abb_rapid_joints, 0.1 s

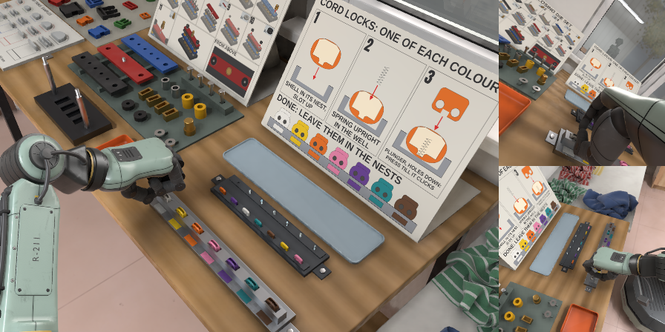R joints -35 13 103 -47 -85 53, 627 188 51, 27 -15 -95, 84 -44 31, 0, tips 22 47 129, 25 63 131, 8 53 81, -14 50 72. Torso joints 585. Base. Camera 162 -255 713, 62 36 -70, 49 -87 -1
MoveAbsJ [-34.8,13.2,103.3,-46.9,-85.3,52.8], vmax, fine, tool0;
g_MoveTo 0.0;
Set_thumb [21.9,46.9,129.0];
Set_index [24.9,63.4,131.3];
Set_middle [8.0,52.7,81.1];
Set_ring [-13.7,49.6,72.4];
Set_torso [585.3];
Set_base [0.0,0.0,0.0];

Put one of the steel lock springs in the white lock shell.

MoveAbsJ [-34.8,13.0,102.8,-46.9,-84.7,53.3], vmax, fine, tool0;
Set_thumb [22.2,49.9,127.8];
Set_index [25.3,60.3,129.3];
Set_middle [8.0,52.8,80.8];
Set_ring [-13.7,49.6,72.5];
Set_base [-0.1,0.0,0.0];
